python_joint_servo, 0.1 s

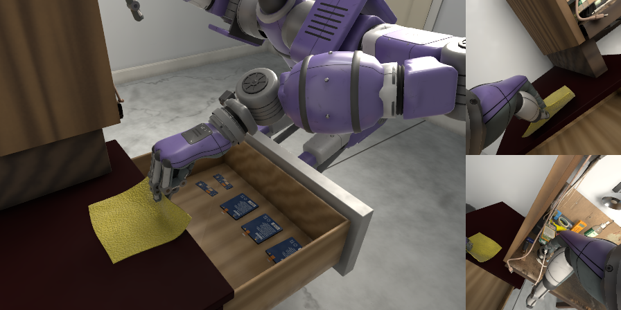R joints 160 18 -71 93 -103 105 -109, 581 8 423, 0 0 -100, 100 0 0, 96, tips 15 -12 123, 21 106 124, 4 106 125, -13 107 122. L joints -10 109 48 133 29 -51 83, 604 233 199, 37 -3 -93, -92 8 -38, 0, tips 14 -42 125, 17 -55 126, 6 -45 66, -10 -42 58. Torso joints 71. Camera 764 638 577, -48 -66 -57, -82 58 2
right.servo_j([2.789, 0.316, -1.231, 1.632, -1.793, 1.841, -1.895])
right.gripper.move(0.096)
right.move_thumb(0.015, -0.012, 0.123)
right.move_index(0.021, 0.106, 0.124)
right.move_middle(0.004, 0.106, 0.125)
right.move_ring(-0.013, 0.107, 0.122)
left.servo_j([-0.174, 1.894, 0.831, 2.316, 0.503, -0.882, 1.455])
left.gripper.move(0.000)
left.move_thumb(0.014, -0.042, 0.125)
left.move_index(0.017, -0.055, 0.126)
left.move_middle(0.006, -0.045, 0.066)
left.move_ring(-0.010, -0.042, 0.058)
torso.move(0.071)

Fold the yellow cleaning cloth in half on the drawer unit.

left.servo_j([-0.121, 2.004, 0.827, 2.191, 0.732, -0.840, 1.354])
left.move_thumb(0.019, -0.076, 0.107)
left.move_index(0.023, -0.023, 0.108)
left.move_middle(0.006, -0.045, 0.065)
left.move_ring(-0.010, -0.042, 0.057)
